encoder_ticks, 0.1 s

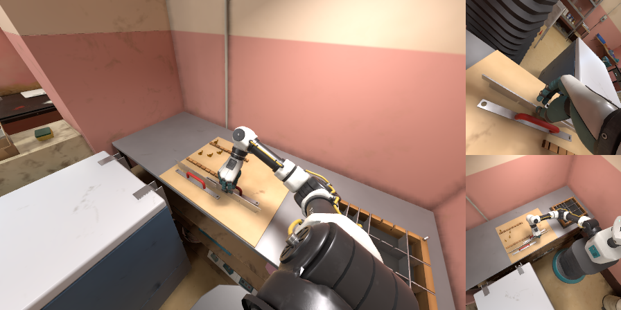R joints 16 55 98 95 -106 -79, 376 -390 78, 0 0 -100, -14 99 0, 9, tips 15 35 125, 24 59 126, 7 59 125, -10 40 66, -21 39 59. Torso joints 358. Base. Head -45 38. Camera 66 -67 630, 53 -56 -64, -71 -70 2
2229,2671,3163,3132,848,1146,9,15,35,125,24,59,126,7,59,125,-10,40,66,-21,39,59,358,0,0,2048,1530,2482

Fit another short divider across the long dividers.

2227,2663,3161,3123,848,1142,9,15,35,125,24,59,126,7,59,126,-10,40,65,-21,39,60,358,0,0,2048,1531,2482
